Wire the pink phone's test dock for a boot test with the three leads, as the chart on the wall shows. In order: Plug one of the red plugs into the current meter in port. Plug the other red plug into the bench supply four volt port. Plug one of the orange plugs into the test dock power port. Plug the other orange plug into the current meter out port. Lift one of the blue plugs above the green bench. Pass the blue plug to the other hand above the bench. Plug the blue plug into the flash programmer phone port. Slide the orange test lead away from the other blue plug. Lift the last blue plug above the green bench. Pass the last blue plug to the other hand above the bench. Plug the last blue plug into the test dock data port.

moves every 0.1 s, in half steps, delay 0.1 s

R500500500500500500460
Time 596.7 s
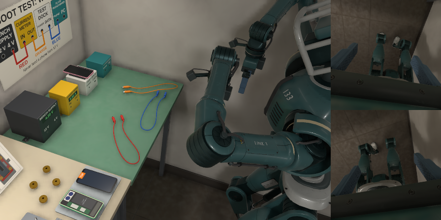C542 R592671481499600500541501591110e641592532 L552669431500600500541500591110e535626358

R484502509501500503460e490510511
R460504524502500505460e472528526
R430508541503500510460e459546539
R409510553505498515460e453558543
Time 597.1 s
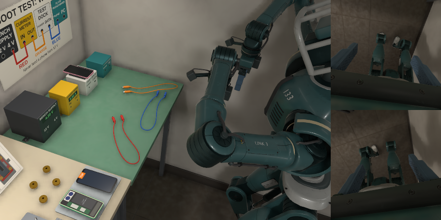C542 R586671484497600501541501591085e638594535 L552669431500600501541500591110e535626358

R501500503500500500460
R499500502500500500460
R499500502500500500468
hold
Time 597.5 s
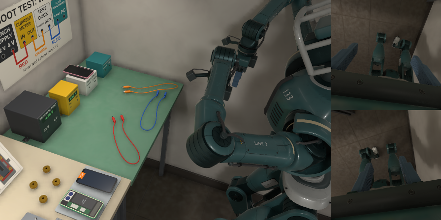C542 R585671485497600501541501591049e636596536 L551669431500600501541499591110e535626358

hold
hold
hold
B503502500
B510507501
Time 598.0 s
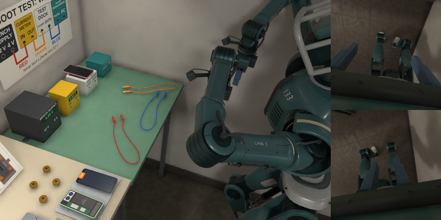C542 R585671485497600501541501591030e636596536 L551669431500600501541499591110e535626358

B519513503
B527519504
B534524505
B541528506
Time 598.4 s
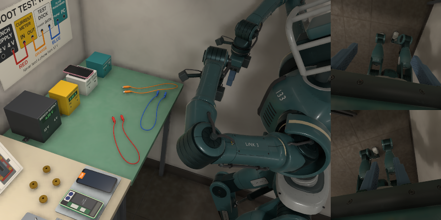C542 R576671483496600501541501591030e627596535 L543669429500600500540500592110e527626356

B546532507
B550534507
B552536507
B553537507
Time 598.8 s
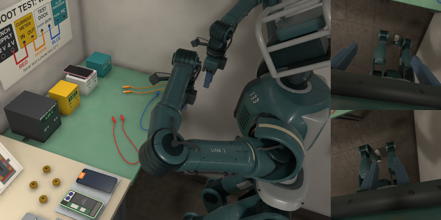C542 R552671478496600501539501592030e602596530 L520669423500600500538500592110e506626349

B552537507
B550535507
B547533507
B543529507
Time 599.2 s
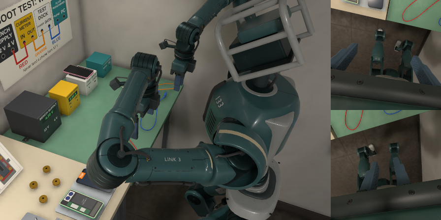C542 R524671470497600501537500593030e573596524 L493669415500600501536499593110e480626341

B537526506
B531521504
B523516503
B515510502
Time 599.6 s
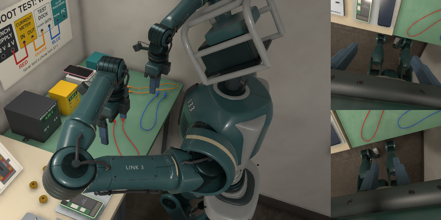C542 R503671465497600501535500594030e552596519 L474669409500600501535499594110e462626335

hold
hold
hold
hold
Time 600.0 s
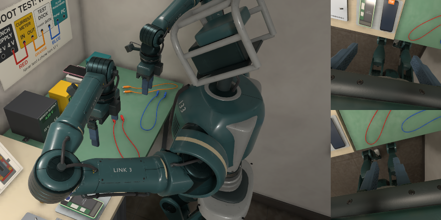C542 R499671463497600501535500594030e547596518 L470669407500600501534499594110e458626334

hold
hold
Re505490491
Re510482482
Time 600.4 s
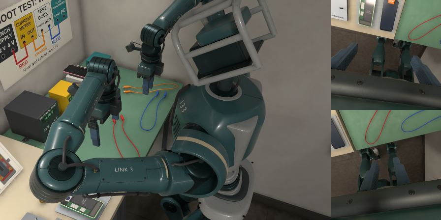C542 R499671463497600501535501594030e547596518 L470669408500600500534500594110e458626334

Re512482483
R500506506499512497500e503502503
R502512518496528494500e495526528
R503522529491544490500e493550551
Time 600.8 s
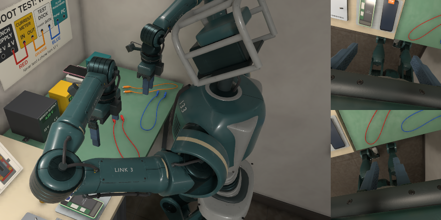C542 R499672464497600500538501593030e549594516 L470669407500600501534499594110e458626334

R502528537486560487500e499560559
R504532542484574484500e514552551
R506534542485582482500e529540540
R509536541485584482500
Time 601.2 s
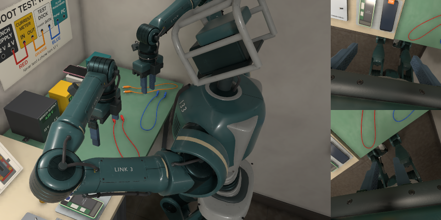C542 R500677471505599490573503569030e549605527 L470669408500600501535499594110e458626334

R510536539483584481500
R510534537484584480500
R512532534482582479500
R510532531483582477500
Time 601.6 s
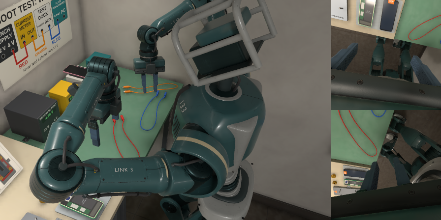C542 R501684479508597475598497520030e558612534 L470669408500600501534499594110e458626334

R511532529483582477500
R510530527481582476500
R509528524481582476500e558558522
R507528523479582476500e562560517
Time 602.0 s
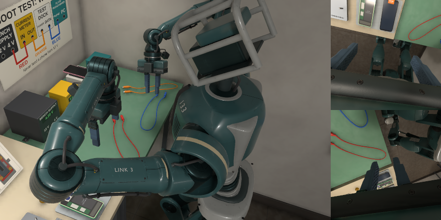C542 R504692486502590456587476456030e569622539 L470669408500600501534499594110e458626334

R505528521477580475500e563568514
R503522516478570478500e559566508
R500518513483558483500e548558502
R499516510484550484500e537540498
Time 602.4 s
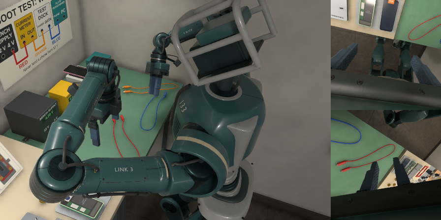C542 R505697491488581443544453424030e582636542 L470669408500600501534499594110e458626334

R499516510481552483500e529492491
R496518511475560481500e520454486
R495518515472568477500
R492520516469574474500
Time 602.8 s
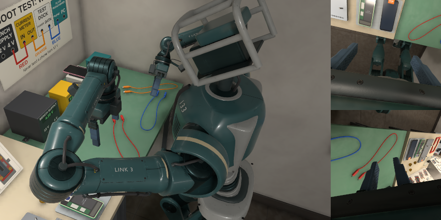C542 R504701493474574438505437422030e588636540 L470669408500600500534500594110e458626334

R488520515464576475500
R485520514462574476500
R482518515460574475500
R480518516457574477500
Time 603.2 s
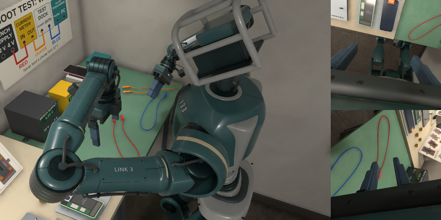C542 R502705496456566439461425447030e591630538 L470669408500600500534500594110e458626334

R476516515457572479500
R474516514455570478500
R472516514453568477500
R468518512450568478500
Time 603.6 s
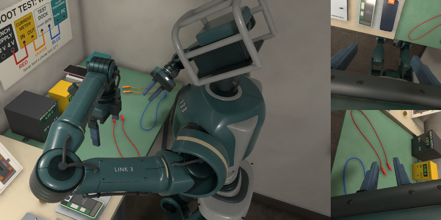C542 R497709499434556450432427509030e593633538 L470669408500600500534500594110e458626334

R466518512450568478500
R466518512448568478500
R465520509448566478500
R464520506448564478500
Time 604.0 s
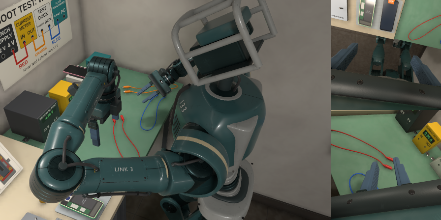C542 R490713502421552466441454566030e593643540 L470669408500600500534500594110e458626334

R465522505449562476500
R464524500450564472500
R465528498453566471500
R465530496456568468500
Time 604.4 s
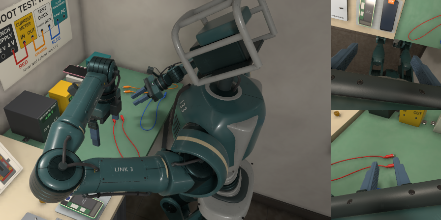C542 R482718503420557483476495597030e588656542 L470669408500600500534500594110e458626334

R467532497461570465500
R473532497468570463500
R478530501479572463500e407578487
R484526509491574465500e397570479
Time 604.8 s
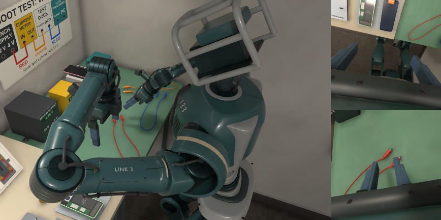C542 R475724501432574501528524593030e575673542 L470669408500600500534500594110e458626334

R489520513502572469500
R496512518511568474500e400548465
R500504519515562480500e408530466
R500496519520552486500
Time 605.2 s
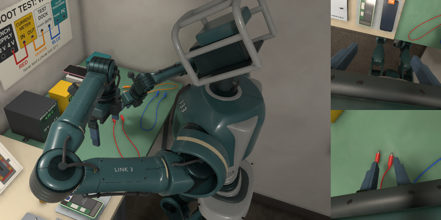C542 R472729503459587528575514565030e553686536 L470669408500600500534500594110e458626334

R501494515520540492500
R500494511515528495500
R500496506510516497500
R501498503504508499500
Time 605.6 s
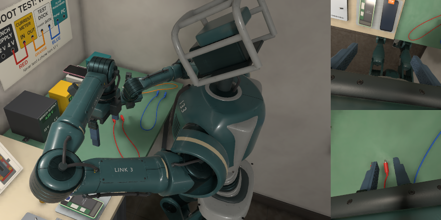C542 R472728506478585548592501539030e540690530 L470669408500600500534500594110e458626334

hold
hold
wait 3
R499502502
hold
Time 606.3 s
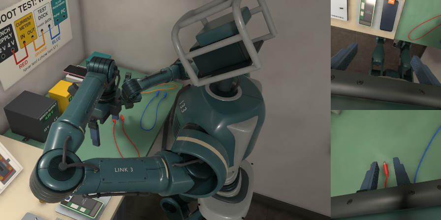C542 R472728507480584551593500536030e539690529 L470669408500600500535500594110e458626334

hold
R499516496493500495500
R496534492484498492500
R494550487480498491500
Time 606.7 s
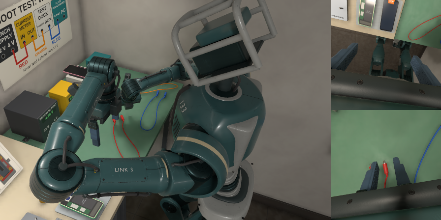C542 R472730506482586548593500536030e539691529 L470669408500600500534500594110e458626334

R494558487483500494500
R494554487489500496500
R495542490
R498530493
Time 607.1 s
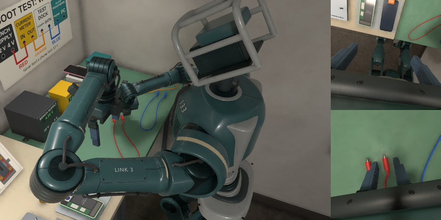C542 R471740504485591539593499536030e540694527 L470669408500600500534500594110e458626334

R501520498e503500499
R500510500
R500504500
hold
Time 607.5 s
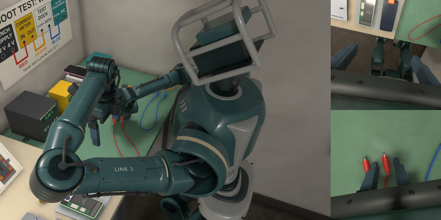C542 R471745503485591538593500537030e540695526 L470669408500600500535500594110e458626334

hold
R500500500500500500470
hold
hold
R500500500
